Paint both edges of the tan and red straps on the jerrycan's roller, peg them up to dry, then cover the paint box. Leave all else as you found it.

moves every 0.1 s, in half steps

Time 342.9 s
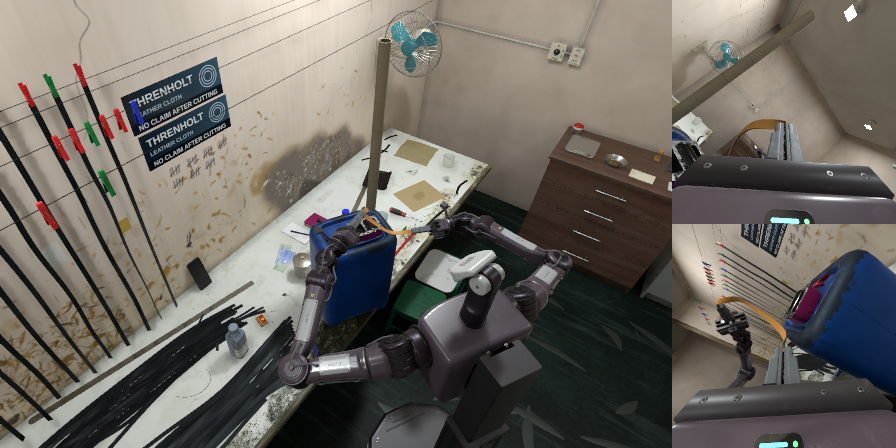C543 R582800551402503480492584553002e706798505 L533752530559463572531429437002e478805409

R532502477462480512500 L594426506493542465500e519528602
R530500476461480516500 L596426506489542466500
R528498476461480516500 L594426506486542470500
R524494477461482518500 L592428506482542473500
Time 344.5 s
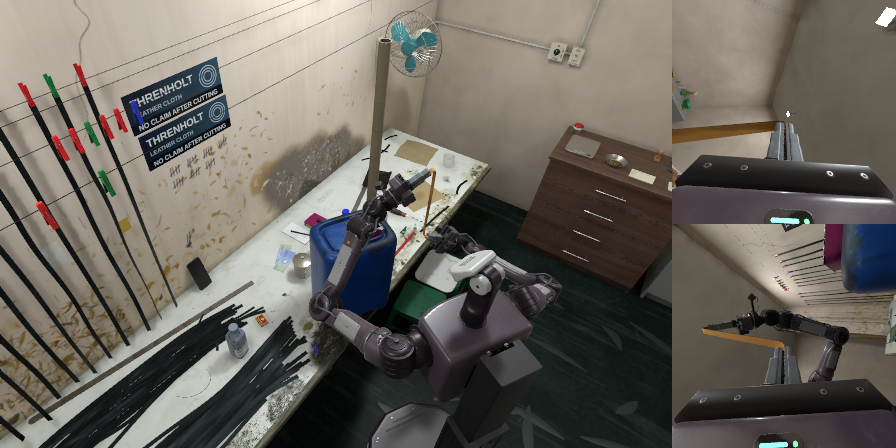C543 R594795540422448465452585479002e702822496 L583714535580452536457412481002e499799460

L499500496
hold
hold
hold
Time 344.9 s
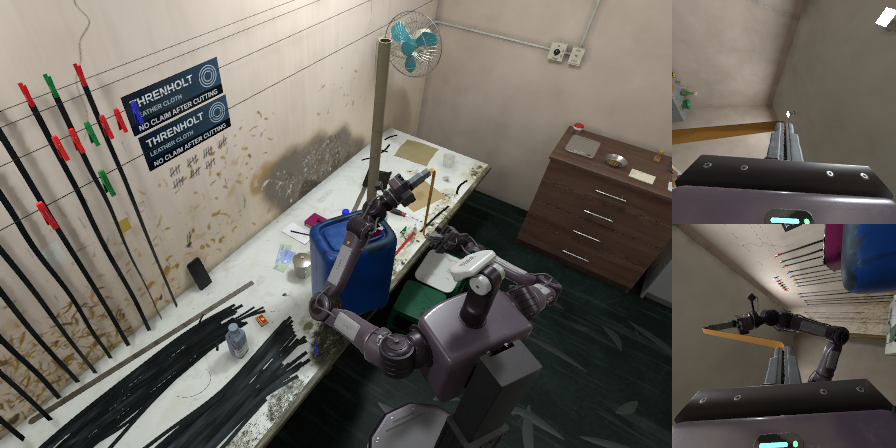C543 R594795540422448465452585479002e702822496 L582714535580452536457412481002e499799460

hold
hold
B501498501
B505494505
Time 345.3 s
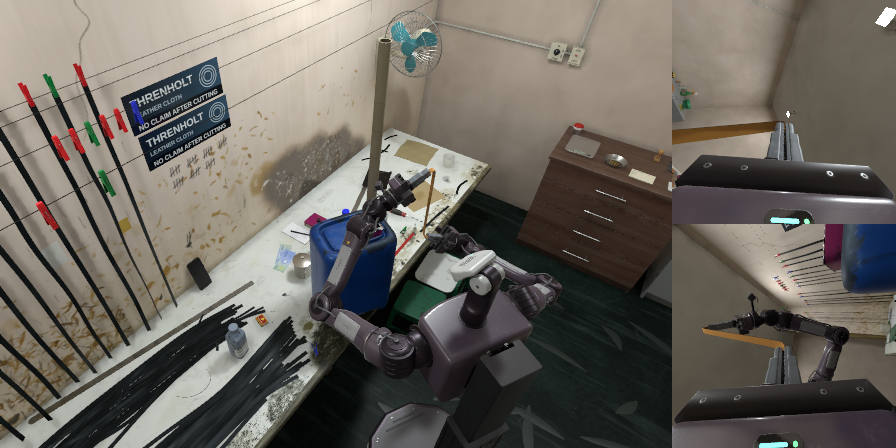C543 R594795540422448465452585479002e702822496 L582714535580452536457412481002e499799460

B512486510
B519478516
B525470522
B531464527
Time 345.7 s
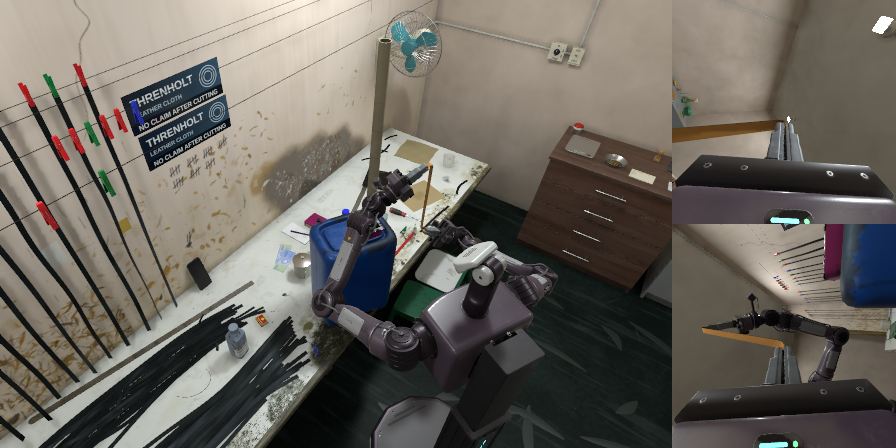C543 R593795550424448462453585477002e703822511 L581714544579452540458412479002e502799466

B535459531
B539456534
B542453536
B543452538
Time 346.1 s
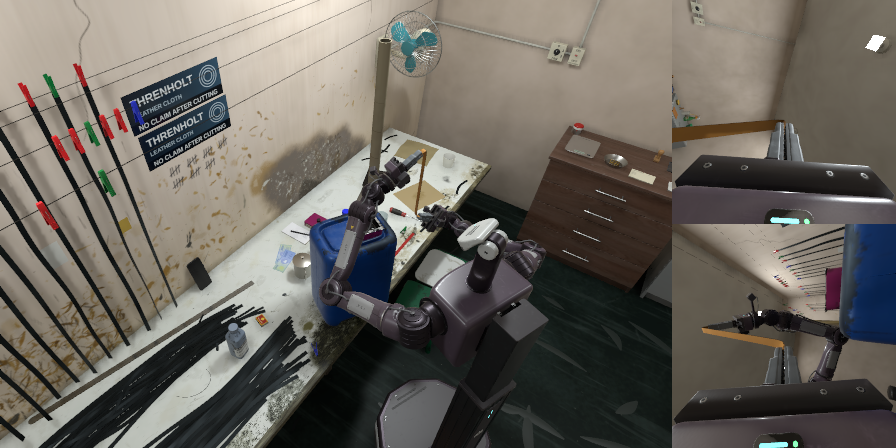C543 R590795571428448454456585472002e703822544 L579714564574452547460412474002e507799478

B543452538
B542452537
B540454535
B537458532
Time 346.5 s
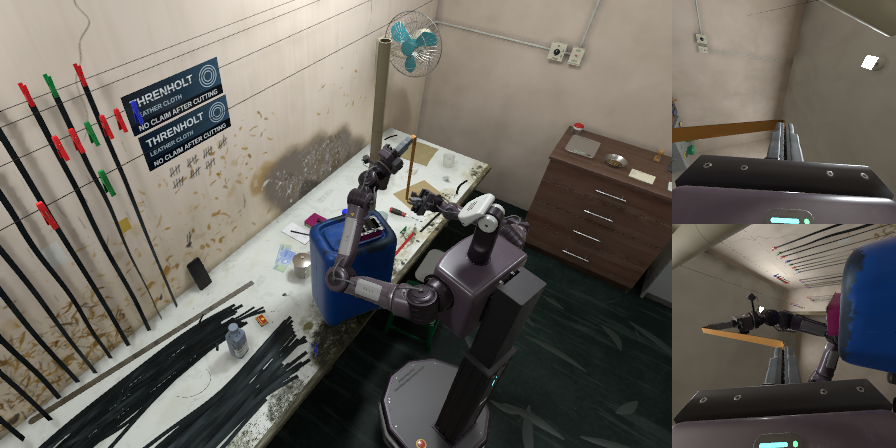C543 R583795594434448446459585467002e699822580 L573714586568452556463412470002e512799492

B533463528
B527469524
B521476519
R501500492 B515483514
